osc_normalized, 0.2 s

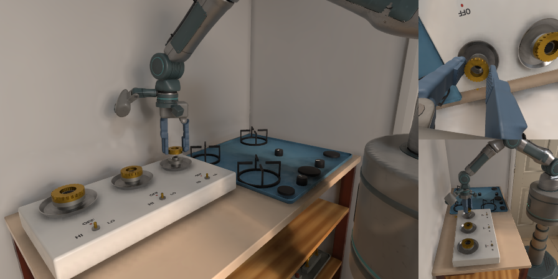R 640 279 122, 0 7 -100, 30 95 6, 44. Base. Camera -102 596 387, 81 -51 -28, -54 -84 -3

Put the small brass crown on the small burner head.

[-0.006, 0.000, -0.087, 0.004, 0.002, -0.001, 0.15, 0.000, 0.000, 0.000]
